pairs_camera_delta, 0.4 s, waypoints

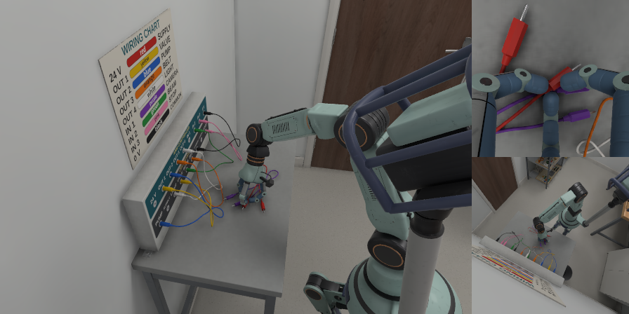R 40 160 1096, -17 93 32, -98 -13 -14, 14, tips 0 -11 132, 18 10 131, -11 7 132. Base. Camera 829, -2 -77 -64

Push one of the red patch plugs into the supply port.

position x=-1 y=-4 z=-8 rotation rx=+0.0 ry=+0.2 rz=-0.3 grip=-14 thumb thumb_x=+0 thumb_y=+3 thumb_z=-2 index index_x=-6 index_y=-3 index_z=-1 middle middle_x=+6 middle_y=-4 middle_z=-3 | base forward=+0 left=+0 turn_left=+0.0
